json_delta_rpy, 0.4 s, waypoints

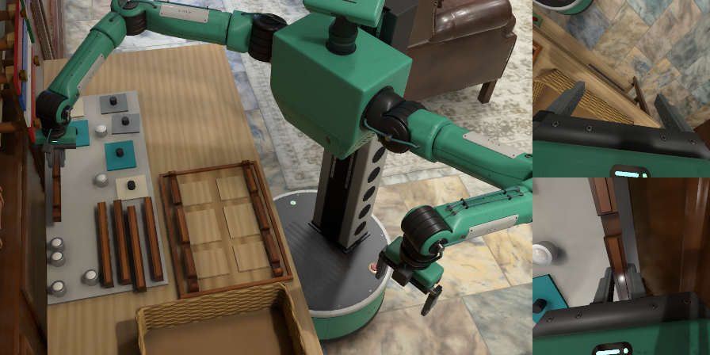R 696 -453 852, 12 -8 -99, 85 -52 14, 21. L 438 537 1060, 0 0 -100, 0 100 0, 110. Base. Camera 1190 824 2195, -49 -46 -74, -72 70 5

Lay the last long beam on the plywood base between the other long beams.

{"right": {"position": {"x": -70.6, "y": 137.5, "z": 10.9}, "rotation": {"roll": 1.4, "pitch": 2.2, "yaw": 0.4}, "grip": 0.00}, "left": {"position": {"x": 0.1, "y": 0.3, "z": -0.3}, "rotation": {"roll": 0.0, "pitch": -0.1, "yaw": 0.0}}, "base": {"forward": 0.0, "left": 0.1, "turn_left": 0.0}}
